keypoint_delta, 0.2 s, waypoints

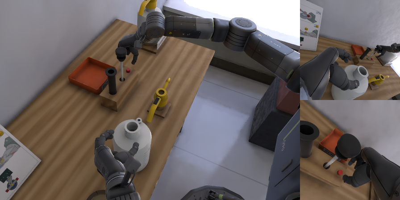R -51 683 769, 0 100 0, -91 0 41, 20, tips 15 22 125, 15 70 126, 6 44 74, -10 41 66, -21 39 59. L -40 596 332, 36 45 82, 92 0 -40, 63, tips 15 -8 124, 24 -86 125, 6 -86 125, -10 -40 67, -21 -40 59. Base. Camera 821, 5 78 63, 100 -6 0

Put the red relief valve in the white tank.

R498510498500499500500499500t500500500i500500500m500499500r500500500l500500500 L502506505506494502498494505t500500500i500500499m500500500r500500500l500500500 B500500500
